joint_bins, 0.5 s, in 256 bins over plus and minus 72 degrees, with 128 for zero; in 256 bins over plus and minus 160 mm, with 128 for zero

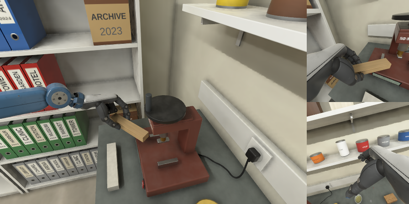R joints 97 28 -70 132 39 -96 133, 633 87 579, 47 64 -60, 87 -43 23, 136, tips 21 -15 175, 30 148 177, 6 149 178, -18 150 173, -40 147 146. L joints -51 63 46 87 86 -29 22, 527 883 111, 43 -27 -86, -71 -69 -14, 34, tips 21 -39 176, 33 -94 177, 9 -94 177, -14 -61 80, -31 -60 73. Torso joints 477. Camera 544 344 612, 19 78 -60, 97 -24 0

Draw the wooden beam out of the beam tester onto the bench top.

128 128 128 128 128 128 128 255 128 128 128 128 128 128 128 128 128 128 128 128 128 128 128 147 119 122 135 62 110 195 37 128 128 128 128 128 128 128 128 128 128 128 128 128 128 128 128
